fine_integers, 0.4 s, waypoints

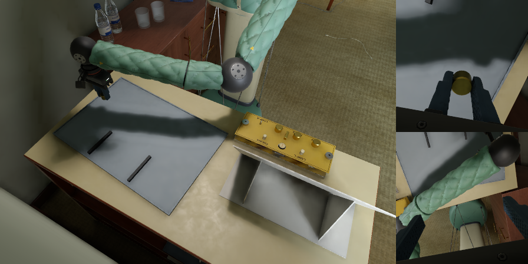R 736 -83 1365, 0 0 -100, 0 -100 0, 110. L 786 -220 924, 0 0 -100, 7 -100 0, 26. Camera 1184 457 1660, -49 -30 -82, -53 85 1
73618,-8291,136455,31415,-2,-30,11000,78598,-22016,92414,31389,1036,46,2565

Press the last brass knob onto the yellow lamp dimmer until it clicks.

73589,-8251,136440,31410,-5,-32,11000,72921,-8477,93355,31400,1027,-32,0
